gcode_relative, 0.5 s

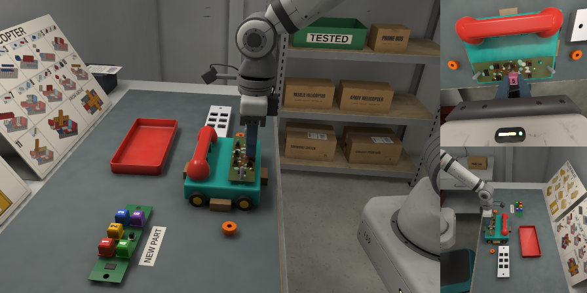R 414 -137 92, 0 0 -100, -20 -98 0, 18. Camera 547 510 464, -9 -86 -49, -100 10 2

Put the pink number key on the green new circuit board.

G91 G1 X-1.5 Y0.2 Z6.1 A0.0 B0.0 C0.0 S10.5
